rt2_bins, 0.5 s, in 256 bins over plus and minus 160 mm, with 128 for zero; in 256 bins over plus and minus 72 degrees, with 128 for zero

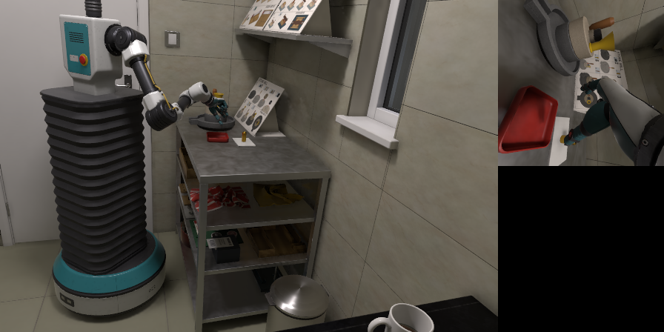R 417 -397 945, 33 -49 -81, 92 37 14, 96, tips 15 -12 123, 23 106 124, 6 106 125, -10 40 66, -21 39 60. Base. Camera -1101 -1311 1390, 84 41 -36, 47 -88 8

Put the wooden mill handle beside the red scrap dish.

0 128 129 128 128 128 128 0 128 128 128 128 128 128 128 128 128 128 128 128 128 128 128 123 115 135
